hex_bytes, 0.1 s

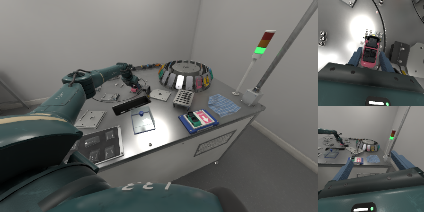R 443 118 24, -20 7 98, 90 -39 21, 110. L -182 416 725, 18 87 46, 93 1 -37, 50. Base. Head 29 40. Camera 444, 0 64 76, 100 0 0

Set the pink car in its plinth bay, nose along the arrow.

800800800800800800000800800800800800800B3B800800800800800
